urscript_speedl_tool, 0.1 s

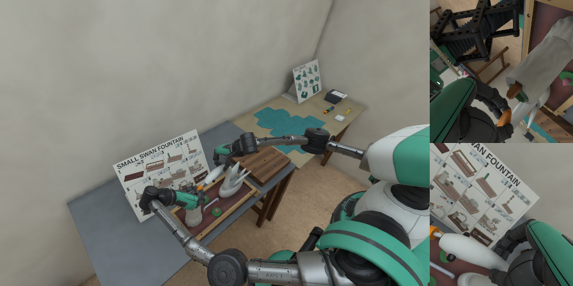R 57 664 583, 2 100 0, -66 1 75, 17, tips 16 30 124, 23 63 126, 8 61 125, -10 40 61, -21 39 55. L -42 717 495, 42 29 86, -74 -44 51, 12, tips 16 -33 124, 24 -59 126, 7 -61 126, -11 -43 56, -21 -40 53. Base. Camera 889, 3 67 74, 100 -4 0

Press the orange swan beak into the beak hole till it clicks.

speedl(in_tool([0.000, 0.000, 0.000, 0.00, 0.00, 0.00]), a=5) # right
rq_move(248) # right
set_thumb([0.000, 0.000, 0.000]) # right
set_index([0.000, 0.000, 0.000]) # right
set_middle([0.000, 0.000, 0.000]) # right
set_ring([0.000, 0.000, 0.000]) # right
set_little([0.000, 0.000, 0.000]) # right
speedl(in_tool([0.000, 0.000, 0.000, 0.00, 0.00, 0.00]), a=5) # left
rq_move(255) # left
set_thumb([0.000, 0.000, 0.000]) # left
set_index([0.000, 0.000, 0.000]) # left
set_middle([0.000, 0.000, 0.000]) # left
set_ring([0.000, 0.000, 0.000]) # left
set_little([0.000, 0.000, 0.000]) # left
set_base([0.000, 0.000, 0.00])
